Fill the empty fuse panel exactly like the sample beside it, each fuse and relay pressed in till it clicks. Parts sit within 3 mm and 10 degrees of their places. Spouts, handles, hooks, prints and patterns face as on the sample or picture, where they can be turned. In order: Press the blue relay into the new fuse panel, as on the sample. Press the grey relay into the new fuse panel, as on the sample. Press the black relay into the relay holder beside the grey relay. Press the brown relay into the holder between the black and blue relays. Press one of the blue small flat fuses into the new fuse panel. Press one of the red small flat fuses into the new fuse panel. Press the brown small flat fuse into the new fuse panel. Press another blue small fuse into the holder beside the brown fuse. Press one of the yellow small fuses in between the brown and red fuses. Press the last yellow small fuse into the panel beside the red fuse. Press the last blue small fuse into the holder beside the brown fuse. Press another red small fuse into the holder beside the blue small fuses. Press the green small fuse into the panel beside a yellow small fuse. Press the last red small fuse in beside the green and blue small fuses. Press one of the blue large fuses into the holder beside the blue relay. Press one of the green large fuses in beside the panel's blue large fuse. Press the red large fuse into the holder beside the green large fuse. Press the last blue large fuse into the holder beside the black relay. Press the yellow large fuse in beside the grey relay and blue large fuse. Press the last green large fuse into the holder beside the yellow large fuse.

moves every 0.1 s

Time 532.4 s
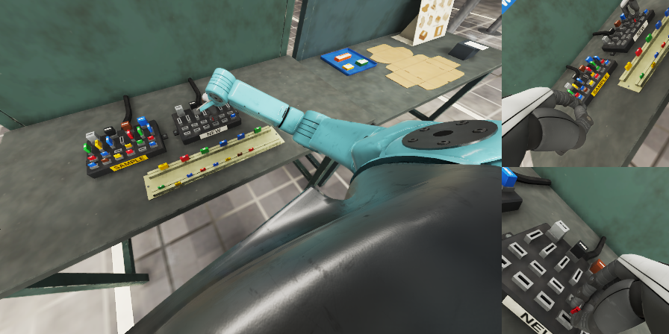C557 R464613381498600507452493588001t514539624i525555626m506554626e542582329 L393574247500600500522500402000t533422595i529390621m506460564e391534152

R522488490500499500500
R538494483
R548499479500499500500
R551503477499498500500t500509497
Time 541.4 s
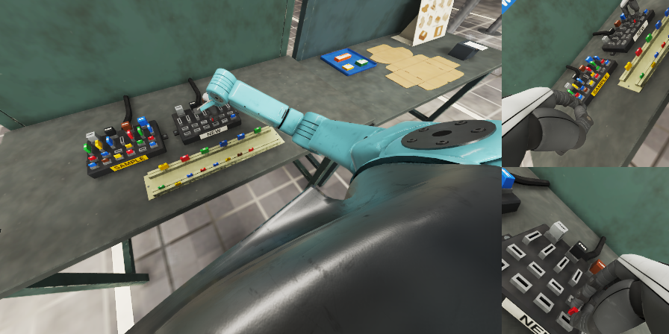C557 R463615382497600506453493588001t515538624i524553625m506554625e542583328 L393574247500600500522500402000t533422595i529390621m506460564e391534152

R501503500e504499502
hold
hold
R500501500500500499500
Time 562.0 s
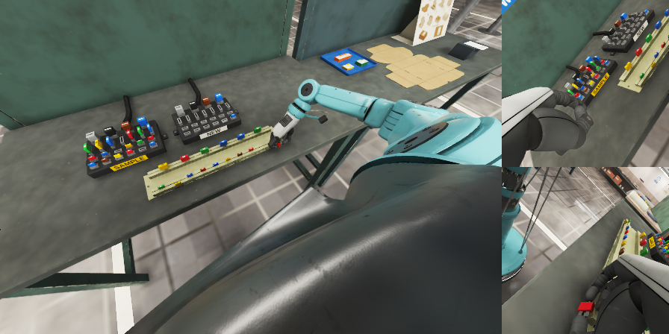C557 R529633360500600500414500450012t517528606i517566608m506543574e591569323 L393574247500600500522500402000t533422595i529390621m506460564e391534152

R500501500500500500500i500495500
Rt500502500i500495500
Ri500495500
Rt500499499i500499499
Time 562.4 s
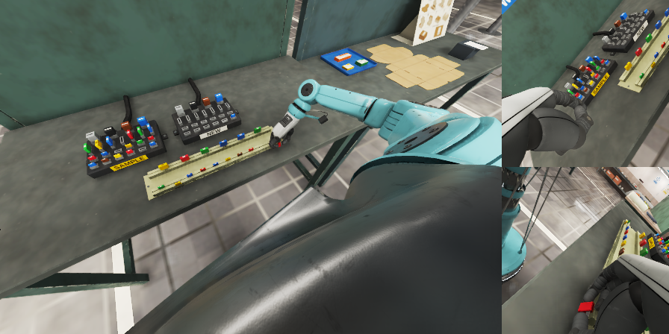C557 R529633360500600500414500450007t517531607i518561608m506543574e591569323 L393574247500600500522500402000t533422595i529390621m506460564e391534152

Rm500500497
Rt501502499i501497499
Rm500500497
Ri500498500m500500497
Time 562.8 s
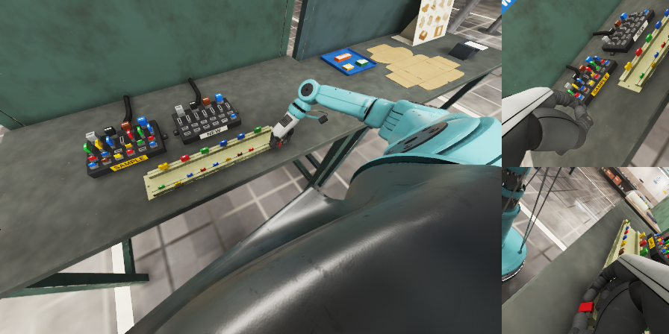C557 R529633360500600500414500450007t518531606i518561608m506544572e591569323 L393574247500600500522500402000t533422595i529390621m506460564e391534152

Rm500500497
hold
Rt499501499
hold
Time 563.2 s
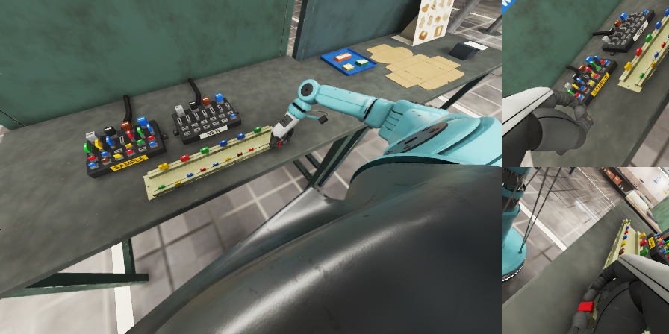C557 R529633360500600500414500450006t518531606i518561608m506544569e591569323 L393574247500600500522500402000t533422595i529390621m506460564e391534152

hold
R501500499
R502499498501500500500
R504497497504500502500
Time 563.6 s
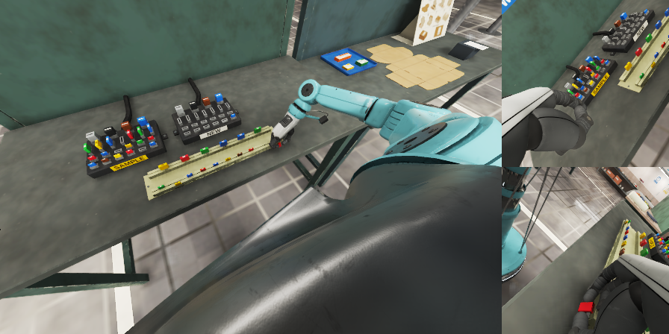C557 R529633360500600501414500450006t518531606i518561608m506544569e592568322 L393574247500600500522500402000t533422595i529390621m506460564e391534152

R506496497508500505500
R508497499512500507500
R510498501515500509500
R513499504516500510500
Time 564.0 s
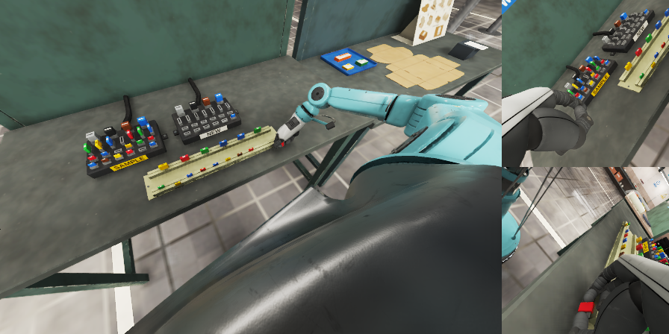C557 R532632360490598517414500450006t517531606i518561608m506544569e601560318 L393574247500600500522500402000t533422595i529390621m506460564e391534152

R515500506516500509500e516467495
R514501507513500508500e510470498
R512501507511500506500e505476501
R511501507510500505500
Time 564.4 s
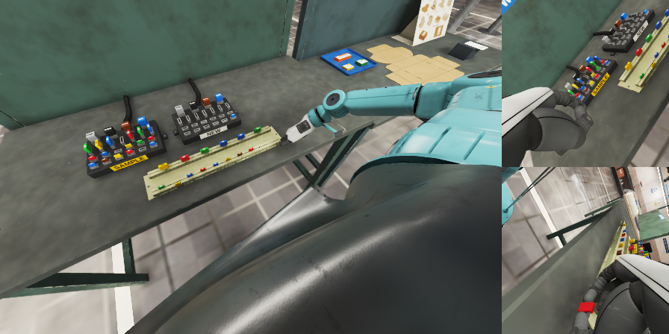C557 R537631363480592534413500450006t517531606i518561608m506544569e606548317 L393574247500600500522500402000t533422595i529390621m506460564e391534152

R511502507511499506500
R514503510514499508500
R514502511515500509500
R511502511515501508500e508539468
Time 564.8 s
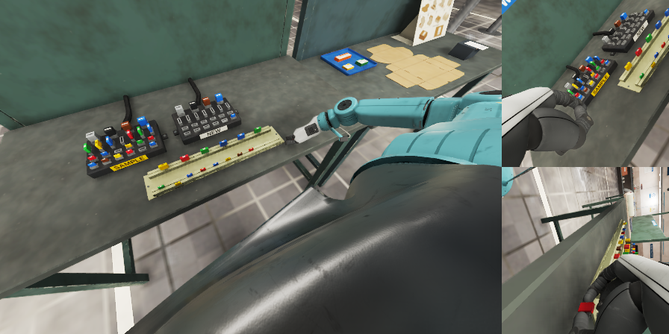C557 R542632368470581550414500449006t517531606i518561608m506544569e611555308 L393574247500600500522500402000t533422595i529390621m506460564e391534152

R506502509513500507500e503538470
R503502507511500507500
R502501505508500505500
hold
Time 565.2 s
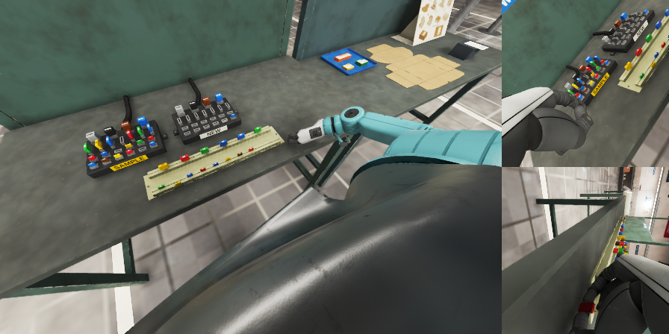C557 R544632372462566565414500449006t517531606i518561608m506544569e611568298 L393574247500600500522500402000t533422595i529390621m506460564e391534152

R500500500501500500500
hold
hold
R500501499
R500502499i501497499
